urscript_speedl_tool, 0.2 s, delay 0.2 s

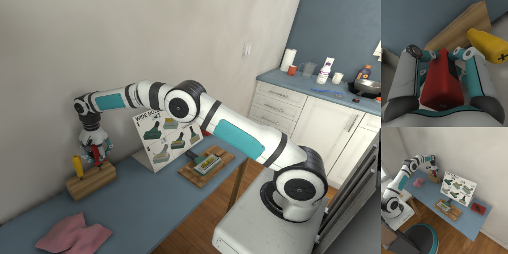R -360 602 675, -3 100 3, -73 -4 69, 38, tips 0 -31 145, 26 -10 145, 14 19 144, -15 21 144, -25 -9 144. Base. Camera 753, 4 53 85, 100 -8 0

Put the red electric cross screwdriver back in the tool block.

speedl(in_tool([0.000, -0.008, 0.002, 0.00, 0.00, 0.00]), a=5)
rq_move(190)
set_thumb([0.000, -0.011, 0.000])
set_index([0.011, 0.000, 0.001])
set_middle([0.005, 0.006, 0.000])
set_ring([-0.004, 0.006, 0.000])
set_little([-0.011, 0.000, 0.000])
set_base([0.000, 0.000, 0.00])
